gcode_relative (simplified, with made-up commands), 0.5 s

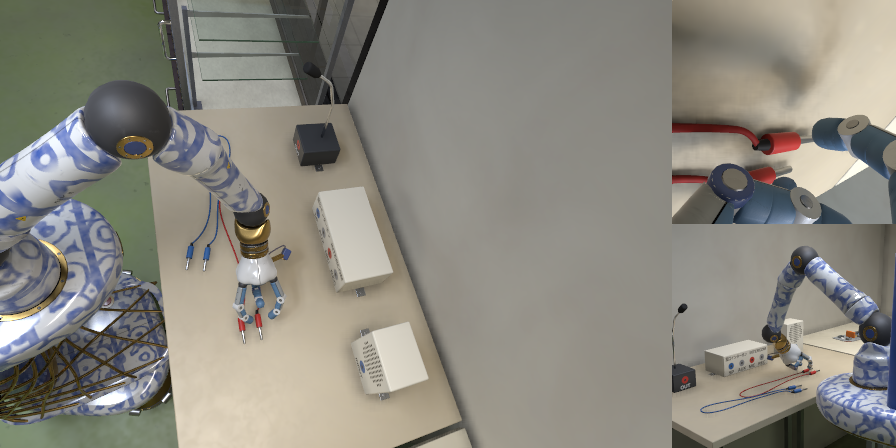R 453 -222 24, -15 -68 -71, -15 -70 70, 40, tips 0 28 102, 24 14 147, -24 14 147. Base. Camera 323 -380 903, 40 29 -87, 86 -44 25

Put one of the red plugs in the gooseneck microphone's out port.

G91 G1 X-1.5 Y-0.9 Z-14.1 A0.0 B0.0 C0.0 S40.4
